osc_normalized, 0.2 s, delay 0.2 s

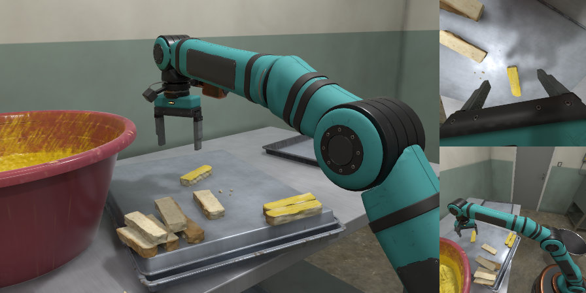R 725 616 177, 0 0 -100, 36 93 0, 100. Camera -231 387 442, 95 12 -27, 12 -99 -3

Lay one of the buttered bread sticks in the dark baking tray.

[0.140, -0.083, -0.176, 0.000, 0.000, -0.013, 0.00]
